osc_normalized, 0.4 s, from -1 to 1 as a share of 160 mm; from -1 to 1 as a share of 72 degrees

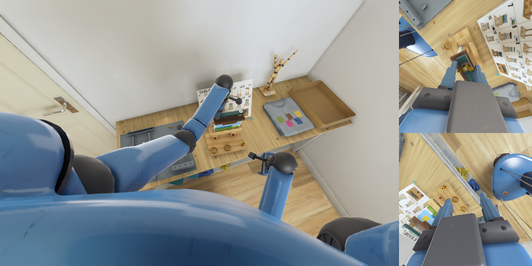R 360 -244 1029, 25 -2 -97, -97 2 -25, 66. L 609 13 1055, 0 0 -100, 97 -24 0, 41. Base. Camera 94 14 1734, 47 10 -88, 21 -98 0

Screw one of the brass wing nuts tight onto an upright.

[0.000, 0.000, 0.000, 0.000, 0.000, 0.000, -0.41, 0.001, 0.005, 0.001, -0.005, -0.002, 0.657, 0.13, 0.000, 0.000, 0.000]
